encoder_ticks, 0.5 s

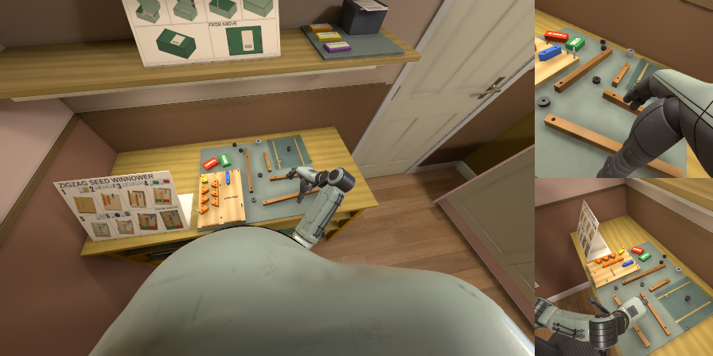R joints 57 12 106 42 -103 -31, 448 -286 108, 3 34 -94, 100 -8 0, 114, tips 19 -12 148, 28 123 150, 8 118 150, -13 48 80. Torso joints 703. Base. Head -20 57. Camera 96 -24 830, 52 -19 -84, -34 -94 0
2702,2188,3256,2521,873,1697,114,19,-12,148,28,123,150,8,118,150,-13,48,80,703,0,0,2048,1820,2693

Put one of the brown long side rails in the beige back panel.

2702,2183,3237,2517,891,1680,98,19,-3,148,31,112,150,8,110,150,-13,48,80,703,0,0,2048,1820,2693
